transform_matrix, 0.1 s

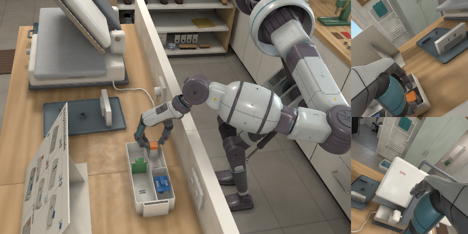R 601 29 476, 0 0 -100, 100 0 0, 119, tips 21 -14 152, 30 130 154, 6 130 155. L 560 540 82, 2 1 -100, -99 -12 -2, 33, tips 21 -31 153, 30 -85 154, 5 -85 154. Base. Camera 638 1474 956, -12 -77 -63, -99 8 9
right matrix: 0.000 1.000 -0.002 0.601 1.000 0.000 0.003 0.029 0.003 -0.002 -1.000 0.476; gripper: 0.119; thumb: 0.021 -0.014 0.152; index: 0.030 0.130 0.154; middle: 0.006 0.130 0.155
left matrix: 0.115 -0.993 0.018 0.560 -0.993 -0.115 0.007 0.540 -0.005 -0.018 -1.000 0.082; gripper: 0.033; thumb: 0.021 -0.031 0.153; index: 0.030 -0.085 0.154; middle: 0.005 -0.085 0.154
base: 0.000 0.000 0.000

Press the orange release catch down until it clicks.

right matrix: 0.000 1.000 -0.002 0.600 1.000 0.000 0.003 0.029 0.003 -0.002 -1.000 0.476
left matrix: 0.115 -0.993 0.010 0.569 -0.993 -0.115 0.012 0.543 -0.010 -0.012 -1.000 0.093; middle: 0.006 -0.085 0.154
